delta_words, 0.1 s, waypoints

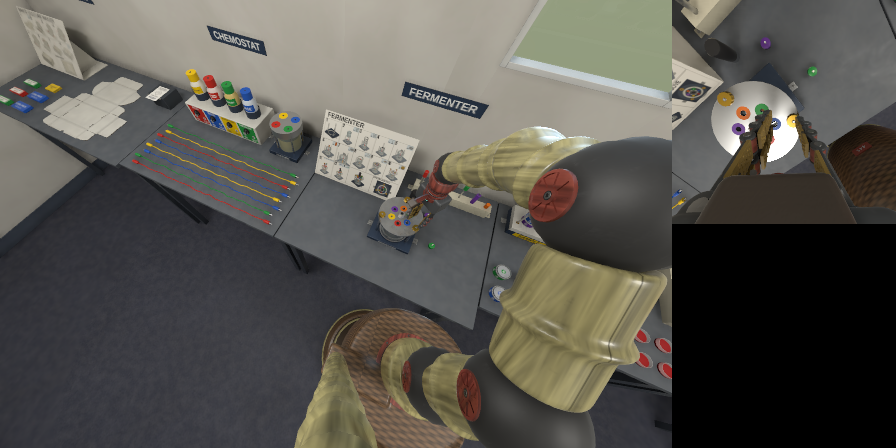R 297 741 382, 1 100 0, 47 -1 -88, 37. Base. Camera 1722, 0 90 44, 100 0 0

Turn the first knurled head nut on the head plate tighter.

R left 3 up 4 away 29 ccw 9 B500500501
